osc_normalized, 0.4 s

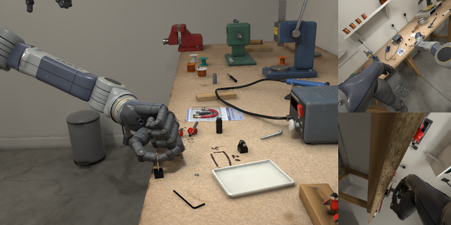R 396 -673 31, -64 -72 -28, 73 -68 10, 0, tips 17 40 106, 19 52 108, 7 45 63, -10 43 56, -22 41 51. L 485 -80 280, -3 -9 -100, -51 86 -6, 96, tips 15 12 123, 21 -106 124, 4 -106 125, -13 -107 122, -28 -104 102. Camera 106 -1069 298, 59 73 -35, 76 -65 -7

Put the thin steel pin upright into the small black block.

[0.004, 0.005, -0.008, 0.000, 0.000, 0.000, 1.00, 0.000, 0.000, 0.000, 0.000, 0.000, 0.000, 0.000, 0.000, 0.000, 0.000, 0.000, 0.000, 0.000, 0.000, 0.000, 0.000, 0.003, 0.000, 0.000, 0.000, 0.000, -1.00, 0.000, 0.000, 0.000, 0.000, 0.000, 0.000, 0.000, 0.000, 0.000, 0.000, 0.000, 0.000, 0.000, 0.000, 0.000]
